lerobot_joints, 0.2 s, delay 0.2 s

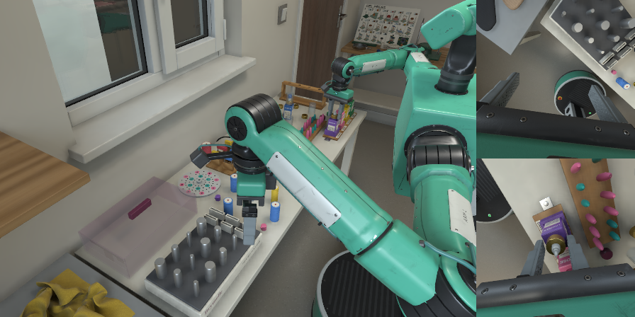R joints 53 86 -53 137 -92 92 163, 370 -376 102, 0 0 -100, 92 -39 0, 35. L joints 165 85 -137 105 -78 115 -140, 420 555 315, 1 2 -100, 35 -94 -1, 110. Torso joints 537. Base. Camera 255 1016 783, 31 -77 -56, -93 -38 0
{"right_j1.pos": 53.3, "right_j2.pos": 85.6, "right_j3.pos": -53.3, "right_j4.pos": 136.5, "right_j5.pos": -91.6, "right_j6.pos": 91.7, "right_j7.pos": 163.1, "right_grip.pos": 32, "left_j1.pos": 165.4, "left_j2.pos": 85.0, "left_j3.pos": -137.3, "left_j4.pos": 104.7, "left_j5.pos": -78.3, "left_j6.pos": 115.2, "left_j7.pos": -140.2, "left_grip.pos": 100, "t1.pos": 536.9, "forward.pos": 0.0, "left.pos": 0.0, "turn_left.pos": 0.0}

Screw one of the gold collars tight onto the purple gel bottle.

{"right_j1.pos": 53.2, "right_j2.pos": 85.6, "right_j3.pos": -53.2, "right_j4.pos": 136.4, "right_j5.pos": -91.6, "right_j6.pos": 91.8, "right_j7.pos": 157.4, "right_grip.pos": 39, "left_j1.pos": 165.4, "left_j2.pos": 85.0, "left_j3.pos": -137.3, "left_j4.pos": 104.7, "left_j5.pos": -78.3, "left_j6.pos": 115.2, "left_j7.pos": -140.1, "left_grip.pos": 100, "t1.pos": 536.9, "forward.pos": 0.0, "left.pos": -0.1, "turn_left.pos": 0.0}
